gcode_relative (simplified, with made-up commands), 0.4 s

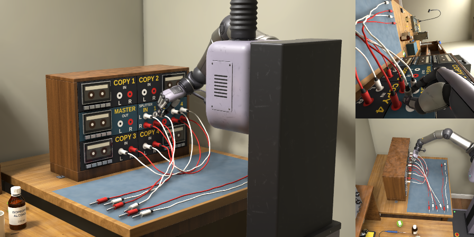R 608 -234 984, 51 21 -83, -7 98 20, 1, tips 14 30 104, 13 50 105, 6 38 53, -8 37 47. Base. Camera -802 1023 1334, 71 -68 -19, -69 -73 0

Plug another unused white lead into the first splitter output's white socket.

G91 G1 X-3.9 Y-0.2 Z-0.4 A0.0 B0.0 C0.0 S5.5
M100 (thumb) -0.8 -27.0 11.9
M100 (index) -5.0 28.6 13.0
